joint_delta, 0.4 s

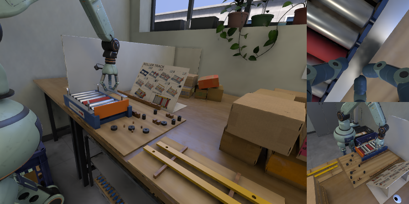R joints -19 39 97 0 41 19, 468 175 871, -7 1 -100, 100 0 -7, 18, tips 0 -23 147, 10 10 143, -10 10 144. Torso joints 292. Base. Camera 15 -581 1108, 71 62 -34, 67 -74 6

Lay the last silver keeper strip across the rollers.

R502500503501496498485t500511496i497494498m504493497 B500500500
